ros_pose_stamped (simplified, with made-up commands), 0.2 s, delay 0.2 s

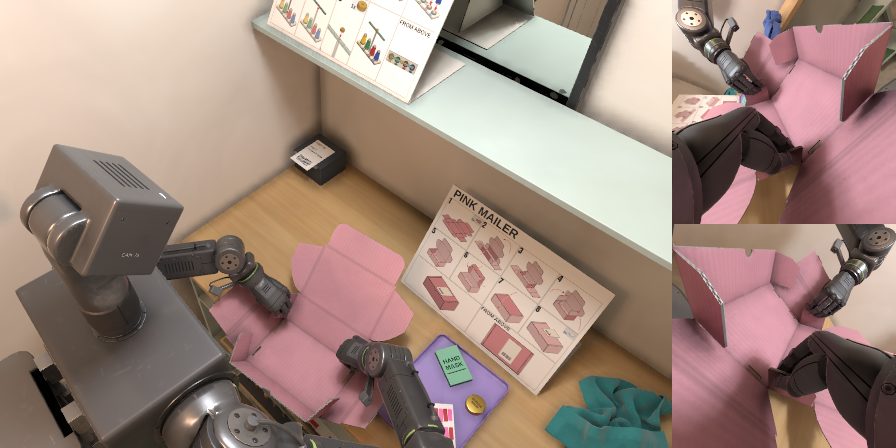R 415 -65 904, 19 3 -98, -21 98 -1, 0, tips 12 34 104, 16 44 104, 2 45 105, -10 45 102, -24 44 92. L 368 161 907, 20 4 -98, -20 98 0, 0, tips 12 -32 105, 18 -41 105, 4 -43 104, -10 -44 102, -23 -43 92. Base. Camera 31 -453 2052, 42 49 -77, 76 -65 0
right_pose: {position: {x: 0.4147, y: -0.0648, z: 0.9037}, orientation: {x: -0.107, y: 0.990, z: 0.006, w: 0.095}}
right_gripper: {position: 0.0000}
right_thumb: {thumb_x: 0.0116, thumb_y: 0.0341, thumb_z: 0.1041}
right_index: {index_x: 0.0163, index_y: 0.0437, index_z: 0.1042}
right_middle: {middle_x: 0.0019, middle_y: 0.0446, middle_z: 0.1049}
right_ring: {ring_x: -0.0101, ring_y: 0.0453, ring_z: 0.1017}
right_little: {little_x: -0.0235, little_y: 0.0443, little_z: 0.0924}
left_pose: {position: {x: 0.3677, y: 0.1607, z: 0.9069}, orientation: {x: -0.101, y: 0.990, z: 0.011, w: 0.102}}
left_gripper: {position: 0.0000}
left_thumb: {thumb_x: 0.0122, thumb_y: -0.0318, thumb_z: 0.1045}
left_index: {index_x: 0.0180, index_y: -0.0411, index_z: 0.1049}
left_middle: {middle_x: 0.0040, middle_y: -0.0432, middle_z: 0.1037}
left_ring: {ring_x: -0.0100, ring_y: -0.0440, ring_z: 0.1021}
left_little: {little_x: -0.0234, little_y: -0.0426, little_z: 0.0924}
base: {forward: 0.0000, left: 0.0000, turn_left: 0.000}

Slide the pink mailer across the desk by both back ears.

right_pose: {position: {x: 0.4127, y: -0.0623, z: 0.8834}, orientation: {x: -0.093, y: 0.985, z: 0.009, w: 0.146}}
right_gripper: {position: 0.0004}
right_thumb: {thumb_x: 0.0166, thumb_y: 0.0645, thumb_z: 0.0868}
right_index: {index_x: 0.0166, index_y: 0.0294, index_z: 0.0966}
right_middle: {middle_x: 0.0044, middle_y: 0.0352, middle_z: 0.1003}
right_ring: {ring_x: -0.0098, ring_y: 0.0427, ring_z: 0.1006}
right_little: {little_x: -0.0222, little_y: 0.0417, little_z: 0.0913}
left_pose: {position: {x: 0.3725, y: 0.1551, z: 0.8852}, orientation: {x: -0.090, y: 0.985, z: 0.016, w: 0.148}}
left_thumb: {thumb_x: 0.0172, thumb_y: -0.0635, thumb_z: 0.0872}
left_index: {index_x: 0.0156, index_y: -0.0250, index_z: 0.0963}
left_middle: {middle_x: 0.0040, middle_y: -0.0386, middle_z: 0.1018}
left_ring: {ring_x: -0.0095, ring_y: -0.0404, ring_z: 0.1007}
left_little: {little_x: -0.0220, little_y: -0.0386, little_z: 0.0910}
